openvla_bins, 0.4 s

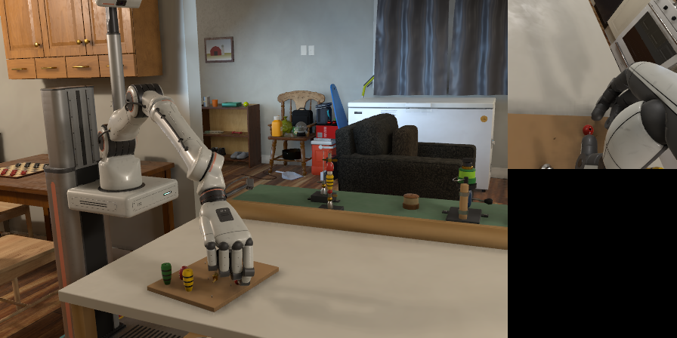R -41 268 1217, 3 98 21, 40 18 -90, 13, tips 24 42 155, 25 91 157, 9 61 105, -14 57 94, -30 56 85. Base. Camera 535, -3 -98 -21

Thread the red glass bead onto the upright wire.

128 134 129 128 128 128 24 128 128 128 128 128 128 128 128 128 128 128 128 128 128 128 128 128 128
